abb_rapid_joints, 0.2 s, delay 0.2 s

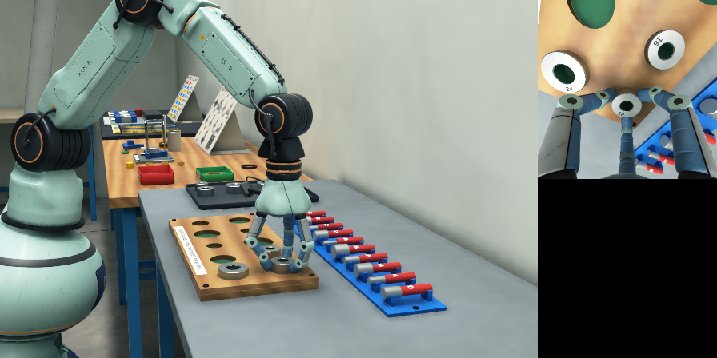R joints 45 29 95 8 49 -51, 353 -371 23, 0 0 -100, 100 1 0, 36, tips 0 -27 145, 22 12 145, -23 12 145. Torso joints 243. Base. Camera 53 -1337 380, 27 94 -20, 96 -27 0
MoveAbsJ [45.1,29.4,95.4,8.4,48.8,-50.9], vmax, fine, tool0;
g_MoveTo 35.8;
Set_thumb [0.0,-26.6,145.4];
Set_index [21.7,11.9,145.1];
Set_middle [-23.2,12.4,145.5];
Set_torso [242.9];
Set_base [0.0,0.0,0.0];

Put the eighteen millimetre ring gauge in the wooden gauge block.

MoveAbsJ [45.1,29.3,95.4,8.4,49.0,-50.9], vmax, fine, tool0;
g_MoveTo 38.3;
Set_thumb [0.0,-28.9,145.4];
Set_index [23.9,12.9,145.2];
Set_middle [-25.3,13.5,145.6];
